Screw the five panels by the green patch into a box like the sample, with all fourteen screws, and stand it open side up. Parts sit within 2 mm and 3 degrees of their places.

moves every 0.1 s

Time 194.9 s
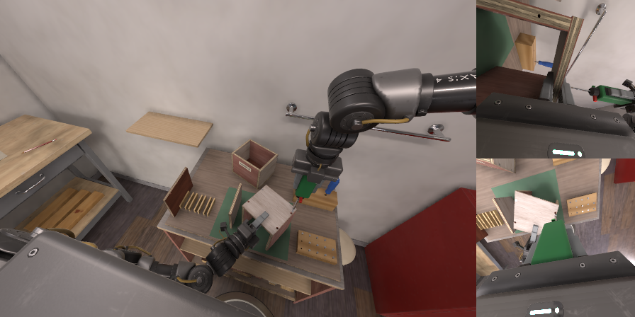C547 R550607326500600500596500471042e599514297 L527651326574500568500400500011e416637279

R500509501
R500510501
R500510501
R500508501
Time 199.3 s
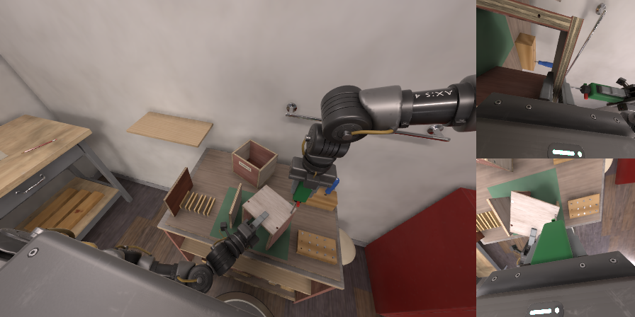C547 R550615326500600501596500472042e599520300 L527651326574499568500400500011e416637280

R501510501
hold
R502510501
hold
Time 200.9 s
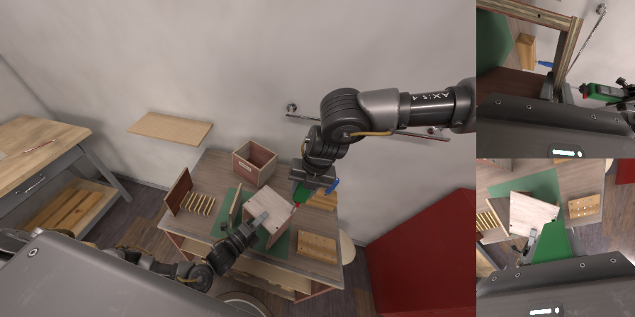C547 R550616327500600501596500472042e599521301 L527651327574500568500400500011e416637280

R502511501
hold
R501512501
hold
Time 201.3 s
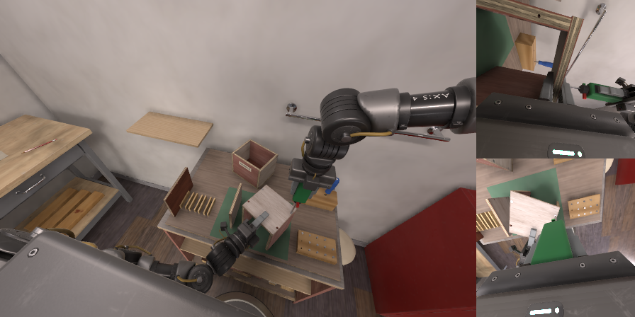C547 R550616327500600501596500472042e599521301 L527651327574500568500400500011e416637280

hold
hold
R502512502
hold
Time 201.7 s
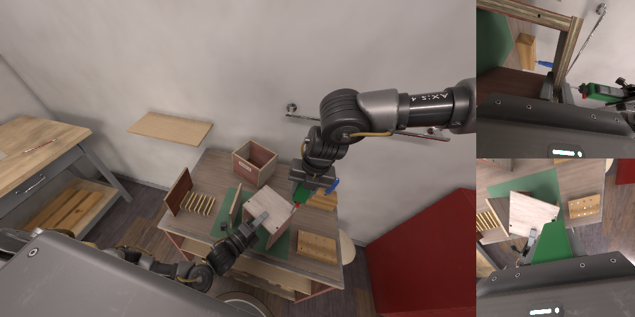C547 R550616327500600501596500473042e599521301 L527651327574500568500400500011e416637280

hold
hold
R501512501
hold
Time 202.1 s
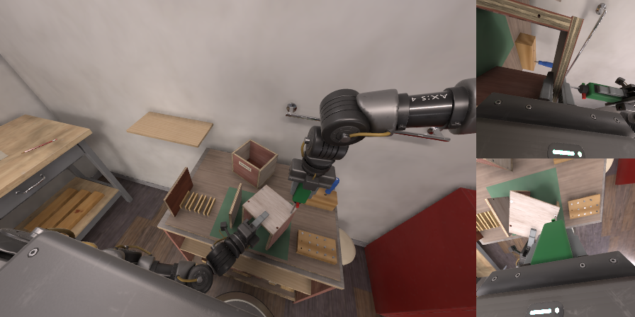C547 R550616327500600501596500473042e599521301 L527651327574500568500400500011e416637280

hold
hold
hold
hold
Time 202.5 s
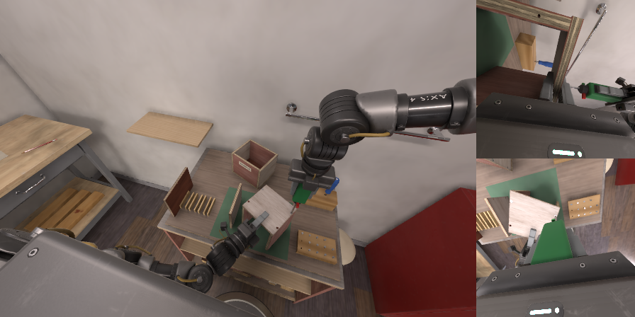C547 R550616327500600501596500473042e599521301 L527651327574500568500400500011e416637280

hold
hold
R501507501 L500503501
R502502501
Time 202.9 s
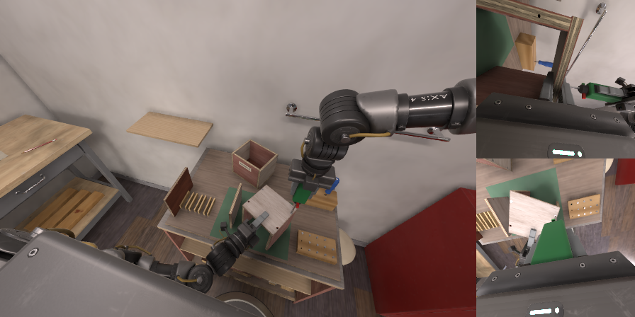C547 R550616326500600501596500472042e599521301 L527651326574500568500400500011e416637280

R504493500 L500503500
R509485498
R520488494
R529499491
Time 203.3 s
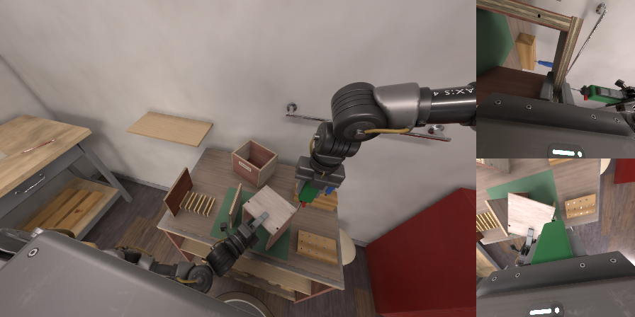C547 R555613324500600501596500471042e603519297 L527651326574499568500400500011e416637279

R534520490e528510489
R532537492
R523550494
R515554496
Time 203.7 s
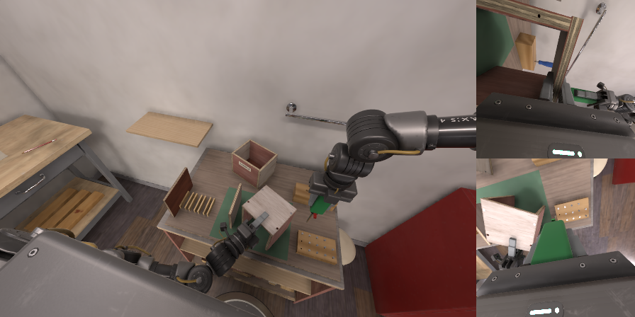C547 R566628321499600500596501471042e612527295 L527651326574500568500400500011e415637279

R509556497
R506551499e499537506
R503538499
R501522500
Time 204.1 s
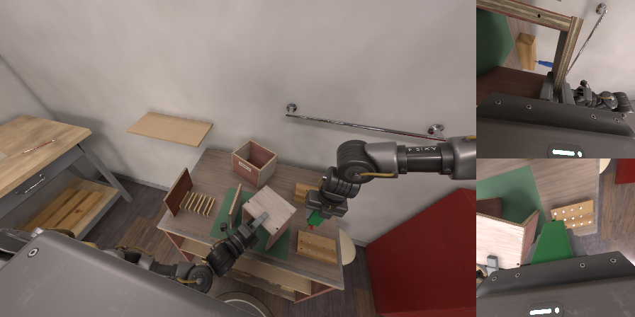C547 R568647320500600500596500471042e613542297 L527651326574500568500400500011e416637279

R500510500
hold
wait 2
R500501501
R500503501
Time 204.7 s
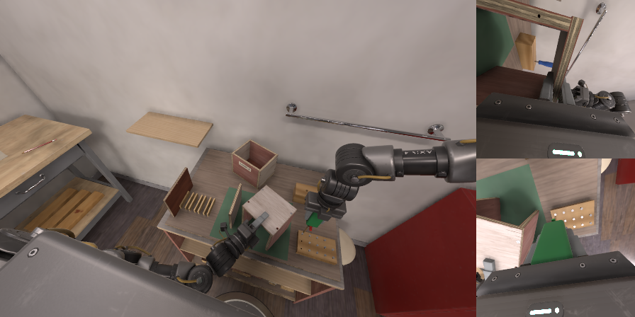C547 R569649320500600501596501471042e613545297 L527651326574500568500400500011e416637279

R500506501
R500508501
R500509501
R501507501 L500503501
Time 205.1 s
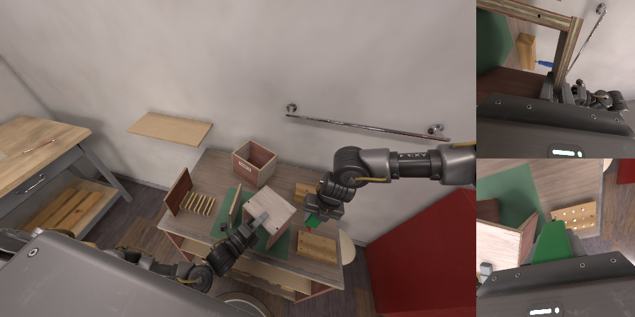C547 R568652321500600501596501471042e613547297 L527651326574500568500400500011e416637279

R501506500
hold
R501502500
R501498500
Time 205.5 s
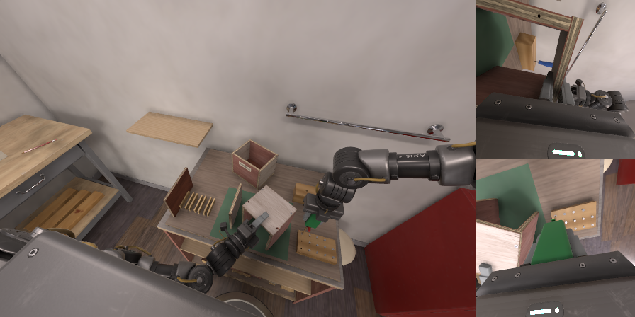C547 R569652321500600501596501471042e613547298 L527651326574500568500400500011e416637280

R500488500 L500503500
R499475500
R497460501
R495450502e499461496
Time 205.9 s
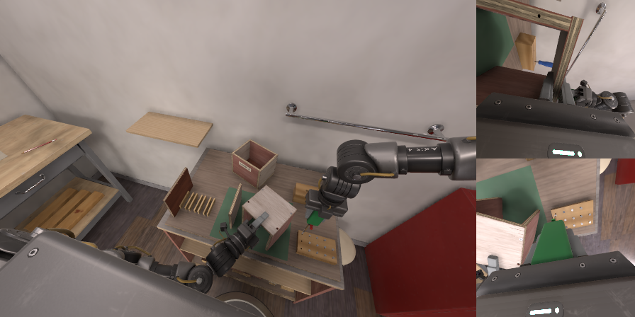C547 R568644321500600501596501471042e614541296 L527651326574500568500400500011e416637279

R492444503e497457495
R489442504e492456495
R484443505e490458495
R480444507e483460497
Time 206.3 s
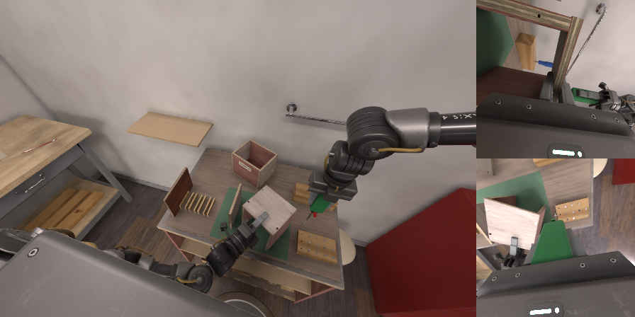C547 R564621322500600501596501471042e611524294 L527651326574500568500400500011e416637279

R473447508e478464499
R468451510e472467501
R460458513e465473505
R455467515e459480509
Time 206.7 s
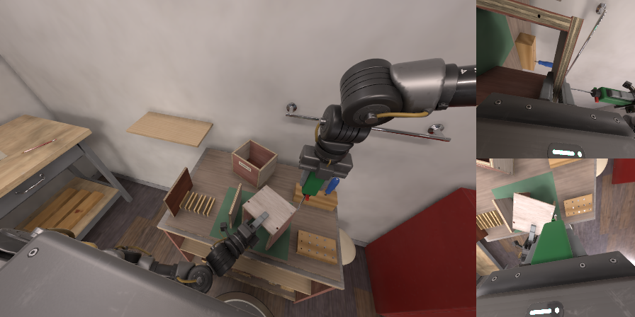C547 R551601326500600500596500471042e601510295 L527651326574500568500400500011e416637279

R449479516e453488513
R446490517e449495514
R445502517e447504515
R446512517
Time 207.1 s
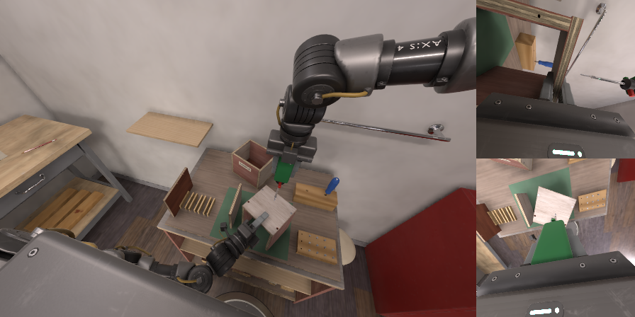C547 R530596332500600500596500471042e580508301 L527651326574500568500400500011e416637279

R451520515
R457523513
R470520510
R482514507
